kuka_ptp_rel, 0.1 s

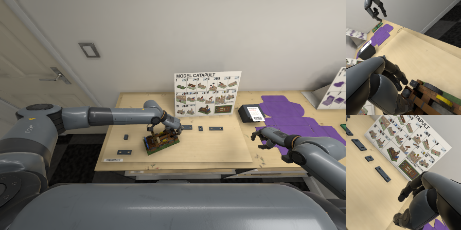R joints -60 63 23 135 60 -35 -1, 331 -424 162, 1 0 -100, 97 26 1, 13, tips 17 26 124, 25 67 125, 6 44 75, -13 40 67. L joints 54 49 -84 110 81 -36 -31, 426 -5 82, -1 -2 -100, 10 99 -2, 29, tips 17 -25 124, 26 -72 125, 6 -68 125, -13 -41 65. Torso joints 811. Base. Head 0 56. Camera 122 0 714, 56 0 -83, 0 -100 0

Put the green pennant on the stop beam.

R: PTP_REL {A1 0.08, A2 0.05, A3 -0.05, A4 -0.08, A5 0.03, A6 0.01, A7 0.00}
R: GRIP(13.6)
L: PTP_REL {A1 0.01, A2 -0.06, A3 0.00, A4 -0.09, A5 0.05, A6 -0.02, A7 -0.04}
L: GRIP(27.4)
L: SET_index({index_x 0.0, index_y 1.7, index_z -0.1})
